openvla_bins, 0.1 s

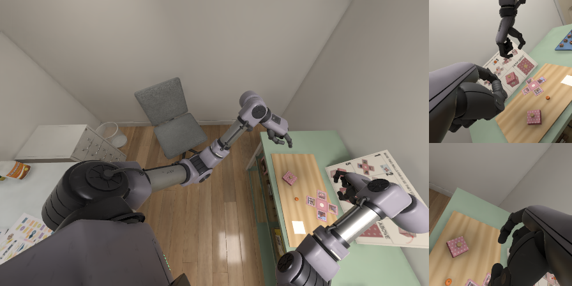R 500 182 583, 0 50 87, 28 -83 48, 18, tips 15 23 109, 23 69 110, 5 43 75, -11 40 66, -27 37 59. L 265 -7 628, 22 56 80, -91 -17 38, 0, tips 32 -78 94, 26 -110 122, 5 -40 64, -11 -37 59, -27 -36 54. Base. Camera 922, 0 -50 -87

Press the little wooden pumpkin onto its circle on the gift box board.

128 130 131 128 128 128 48 128 128 128 128 128 128 128 128 128 128 128 128 128 128 128 128 130 131 128 128 128 0 128 128 128 128 128 128 128 128 128 128 128 128 128 128 128 128 128 128
